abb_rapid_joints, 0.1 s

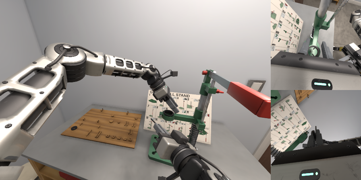R joints 43 24 -66 132 -8 -61 82, 425 61 247, 79 61 -11, -51 74 45, 4. L joints 123 20 -128 73 -16 54 -62, 535 4 289, 3 -65 -76, -100 -7 1, 40. Torso joints 416. Base. Head 22 20. Camera 126 36 510, 87 36 -34, 38 -92 0
T_ROB_R: MoveAbsJ [43.4,24.4,-66.4,132.0,-8.4,-60.8,81.8], vmax, fine, tool0;
T_ROB_R: g_MoveTo 4.4;
T_ROB_L: MoveAbsJ [122.7,19.6,-127.6,73.2,-15.8,54.1,-62.4], vmax, fine, tool0;
T_ROB_L: g_MoveTo 39.8;
Set_torso [415.7];
Set_base [0.0,0.0,0.0];
Set_head [22.4,20.1];

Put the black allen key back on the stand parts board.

T_ROB_R: MoveAbsJ [48.6,29.2,-67.8,132.0,-0.3,-53.9,76.0], vmax, fine, tool0;
T_ROB_R: g_MoveTo 0.0;
